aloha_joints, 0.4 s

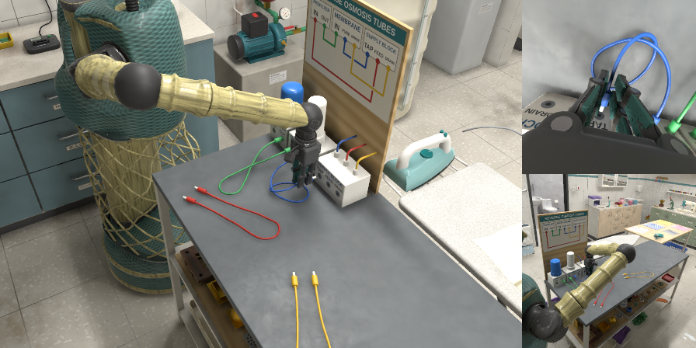R joints 118 25 53 96 -65 -66 -8, 773 -55 57, 0 0 -100, -91 42 0, 14. Torso joints 575. Camera 1343 -1105 1122, -43 62 -66, 82 57 1
[2.064, 0.429, 0.929, 1.678, -1.130, -1.148, -0.132, 0.12, 0.575]

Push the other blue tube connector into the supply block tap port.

[2.060, 0.421, 0.930, 1.670, -1.127, -1.150, -0.137, 0.00, 0.575]
